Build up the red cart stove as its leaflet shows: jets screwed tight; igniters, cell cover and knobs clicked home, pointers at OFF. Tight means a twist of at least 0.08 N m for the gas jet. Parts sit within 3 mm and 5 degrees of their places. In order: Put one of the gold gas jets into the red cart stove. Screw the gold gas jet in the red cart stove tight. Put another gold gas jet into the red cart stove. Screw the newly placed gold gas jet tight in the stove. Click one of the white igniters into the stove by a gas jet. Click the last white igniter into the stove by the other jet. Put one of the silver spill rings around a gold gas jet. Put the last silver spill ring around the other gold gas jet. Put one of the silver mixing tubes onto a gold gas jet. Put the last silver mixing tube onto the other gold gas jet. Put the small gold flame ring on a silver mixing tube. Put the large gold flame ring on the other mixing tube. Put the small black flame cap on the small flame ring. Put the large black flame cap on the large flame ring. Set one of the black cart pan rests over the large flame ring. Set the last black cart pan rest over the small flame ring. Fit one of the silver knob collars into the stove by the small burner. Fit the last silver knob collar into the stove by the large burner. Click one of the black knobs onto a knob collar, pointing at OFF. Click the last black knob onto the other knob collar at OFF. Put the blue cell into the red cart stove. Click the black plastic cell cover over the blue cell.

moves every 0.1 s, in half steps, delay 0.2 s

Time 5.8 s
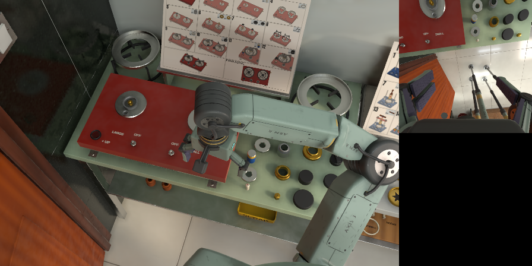C561 R505717349500600500591500459120e587692339

hold
B500501500
B501505500
B501510500
B502515500
B503520500
B504525500
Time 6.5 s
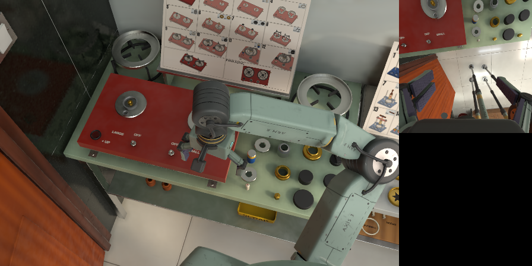C561 R503717350500600500591500459120e585692340

B504529500
B504532500
B505535500
B505538500
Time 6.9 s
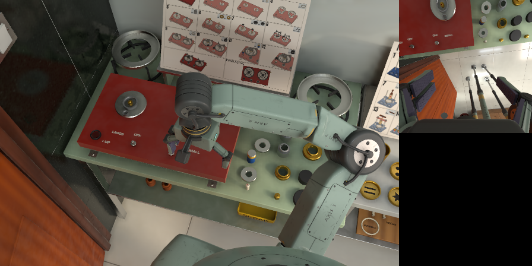C561 R494717356500600500591500459120e576692346

B506540501
B506541501
B506542500
B506543500
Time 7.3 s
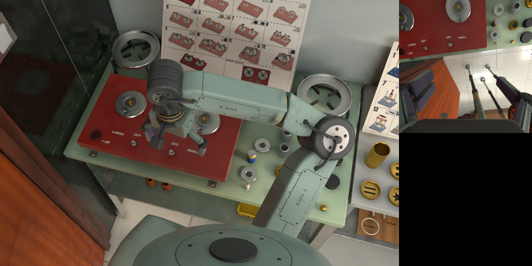C561 R480717364500600500591500459120e562692354

B506543500
B506542500
B505540500
B505539500
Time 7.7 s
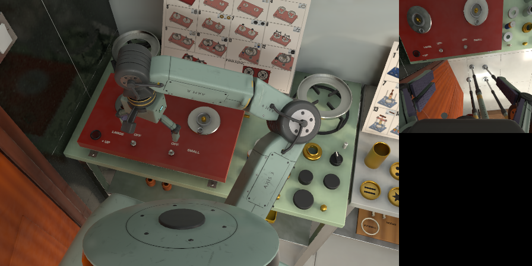C561 R464717374500600500591500460120e546692364

B505536500
B505533500
B504530500
B504526500
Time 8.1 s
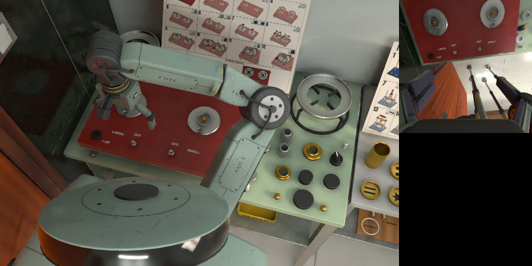C561 R449717383500600500591500460120e532692373

B503522500
B503518500
B502512500
B501507500
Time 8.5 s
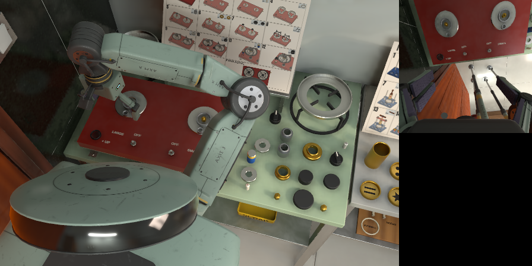C561 R440717389500600500591500459120e522692379

hold
hold
hold
hold
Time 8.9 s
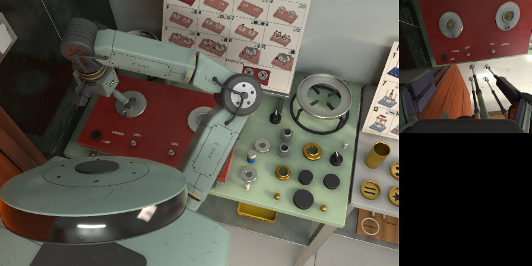C561 R436717391500600500591500459120e519692381

hold
R506494498
R516490495500500500460
R541500487500500500460
R565518478500502500460e563514456
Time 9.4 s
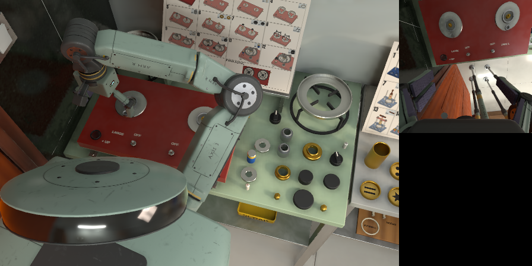C561 R438716391500600500591500460120e520692381

R580532473500502500460e580516435
R590540470500502500460e585518418
R590544470500502500460e584520406
R590546470498500498460e577516395
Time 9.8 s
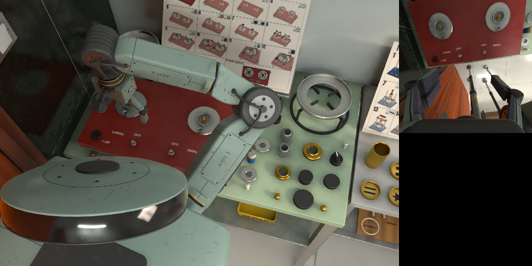C561 R450719387500600500591500459099e531695373

R590546470498500498460e571518385
R590546470498502500460e560512370
R590546470500502500468e550516367
R588546470e536516367
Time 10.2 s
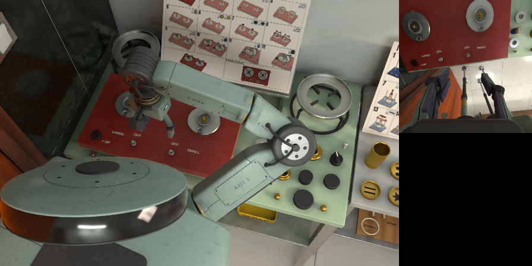C561 R469729381500600500591500458063e549699350

R588548470e521512364
R588548470500502498500e509510363
R590546470e502518370
R590546470e490520378
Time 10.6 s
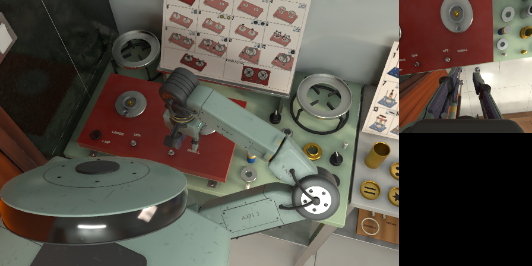C561 R489740375499600500591501458031e558703321

R590546470500502500500e487530391
R588546472e478520403
R590548470500502498500e476526413
R588546470e473520420
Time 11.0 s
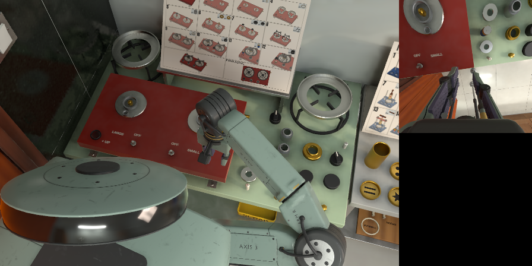C561 R508750368499600500590501456031e557708294

R590548472500502498500e471516428
R588546472e476524441
R586548472e481534451
R583548475500502498500e486540463
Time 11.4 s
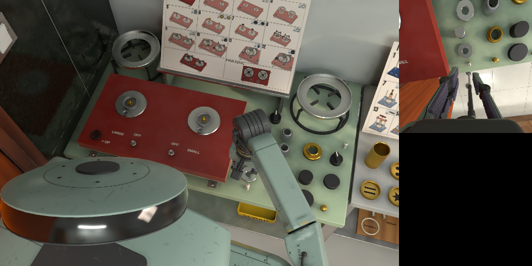C561 R528761362499600500589501455031e551713276

R573546477e488536473
R555540482
R534530492
R516518499
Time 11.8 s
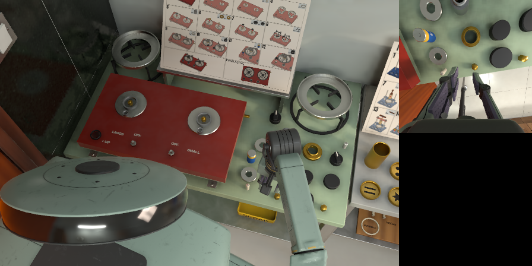C561 R546771356499600500589501455031e548722267

R506510500
hold
R500500500
hold
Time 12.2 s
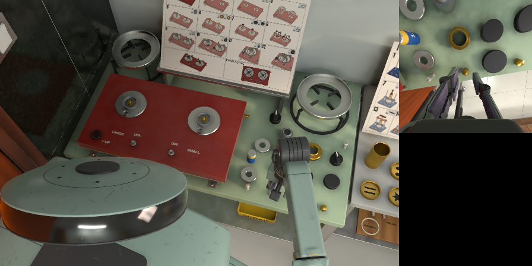C561 R550776355500600500589500454031e547725265

hold
R500512500
R498522500
R498530498
R500530498
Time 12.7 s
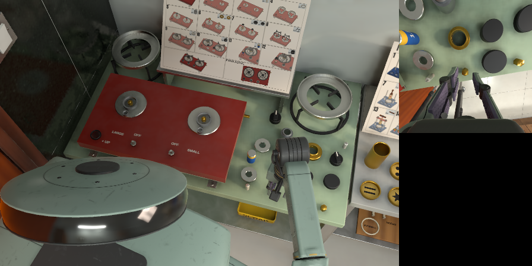C561 R550777355500600500589500454031e547725265

R502524500
R500516500
R500508500
hold
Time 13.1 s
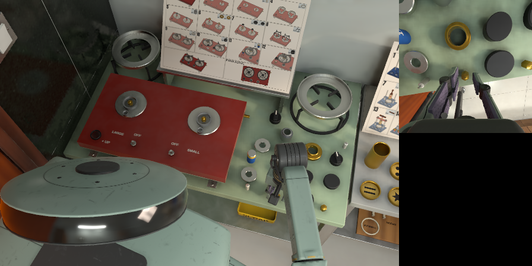C561 R550783355500600500589500454031e547728265

hold
R500500500500500500470
hold
hold
hold
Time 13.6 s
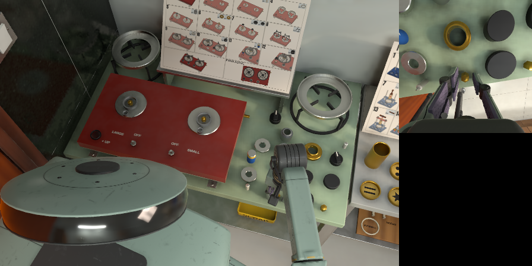C561 R550784355500600500589500454031e547729265

hold
hold
hold
hold
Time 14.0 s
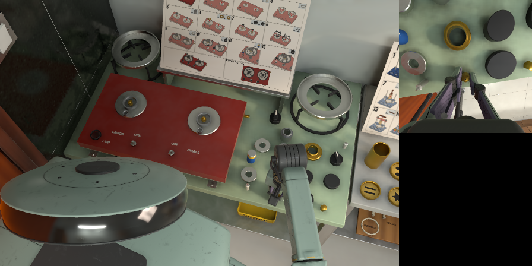C561 R550784355500600500589500454016e547729265

R498490502
R493478508
R477468523
R463462542
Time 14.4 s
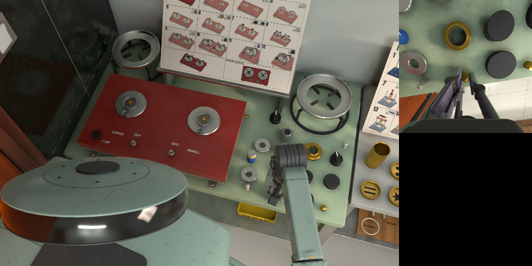C561 R550783355500600500589500454016e547728265

R448460559500498500500
R440464568
R438468570500498502500
R436470572500498502500
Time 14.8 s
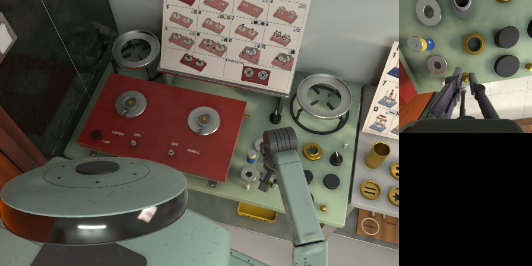C561 R542775363501600500589499455016e552723274

R435472574
R435472574502498500500
R435472574502496500500
R436474572
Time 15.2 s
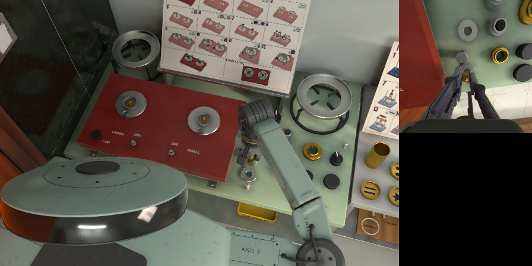C561 R526768381500600499590500456016e559714300

R436474572
R436476572500498502500
R436476572
R438480570502498500500
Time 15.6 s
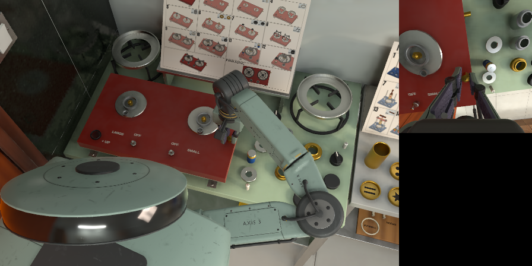C561 R514763395501600500590499457016e559709317

R446486562502498500500
R457494547
R474502530e486490535
R485506517
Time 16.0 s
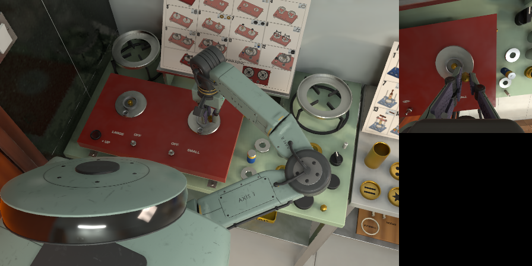C561 R499758411500600499591499459016e554704341

R494506506
hold
hold
hold
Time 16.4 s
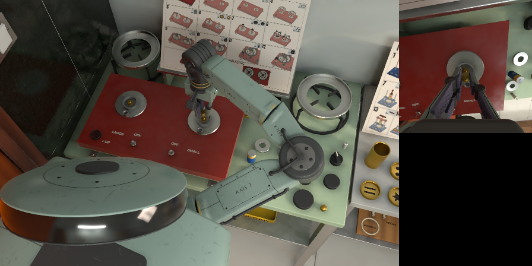C561 R496759414500600500591500459016e553703344

hold
R500512500
R498522498
R498522500
R500518500
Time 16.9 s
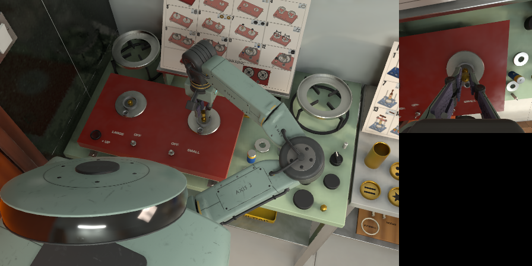C561 R496760414500600500591500459016e553703344

R500514500
R500510500
R500506500
hold
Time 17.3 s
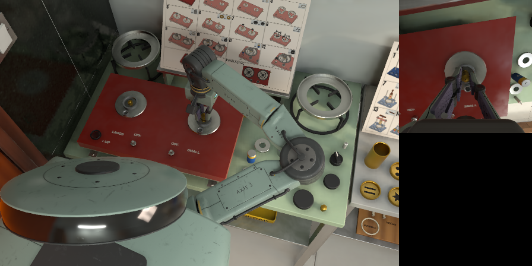C561 R496764414500600500591500459016e554705344

hold
R502504500500544500500
R502504500500590500500
R500504500500606500500e500496498
R500504500500610500500
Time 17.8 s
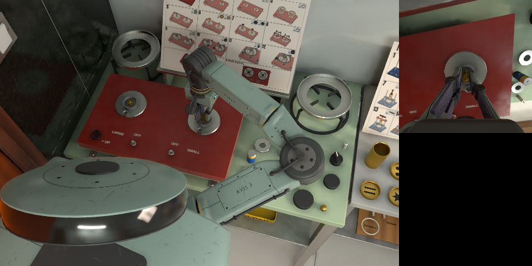C561 R496764414500600500585500448016e553704344

R500504500500608500500e500500500
R500504500500610500500e502506500
R500504500500608500500e500500500
R500504500500610500500e500504502
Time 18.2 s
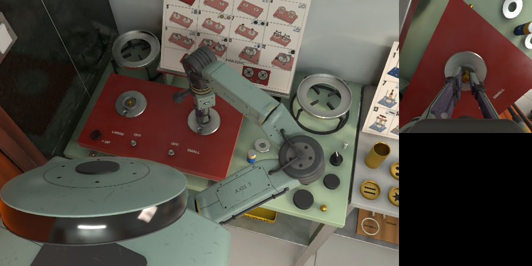C561 R496765414500600500521500402016e553702343

R500504502500608500500
R500504502500608500500e502508502
R500504502500610500500e502506502
R500504502500610500500e502506502
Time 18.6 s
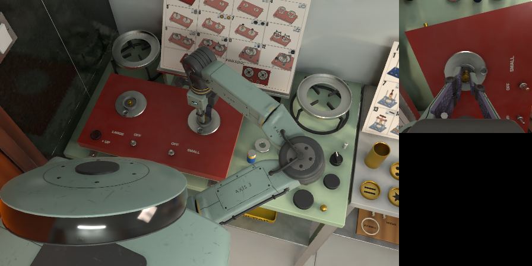C561 R496765414500600500445500417016e553702343

R500504502500608500500e500504502
R502504502500608500500
R502504502500610500500e500500500
R502504502500608500500e502504500
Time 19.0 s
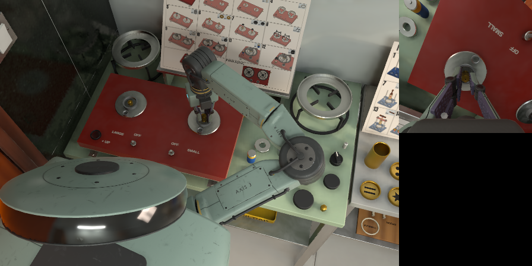C561 R496765414500600500400500493016e553702343

R502504502500610500500e502506502
R502504502500610498500e502506502
R502504502500610500500e498498500
R502502502500608500500e500504502
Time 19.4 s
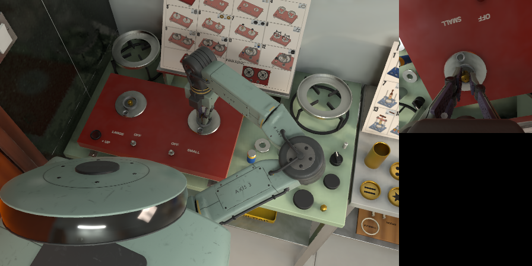C561 R496765414500600500419500559016e553703343

R502502502500608500500
R502502502500608500500e492476497
R502502502500612500500e496486496
R502502502500602500500e500500500
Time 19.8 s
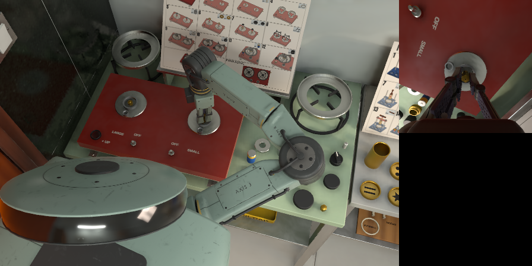C561 R496765414500600500486500599016e553702343

R502502500500564500500
hold
R502502500500504500500
hold
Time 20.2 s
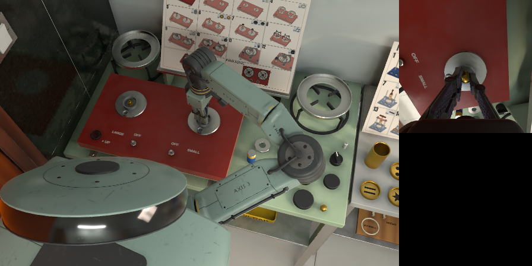C561 R496765414500600500552500585016e552700343

R502502500498500500510
R502502500498500500508
hold
hold
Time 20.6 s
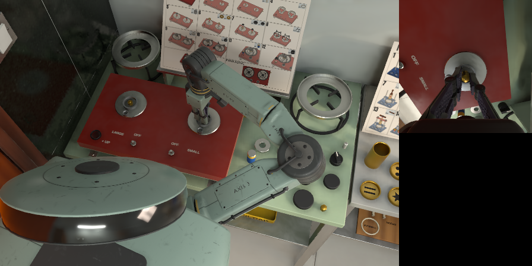C561 R496765414500600500554500584016e552700343

hold
hold
R500500500500496500500
R500498500500484500500
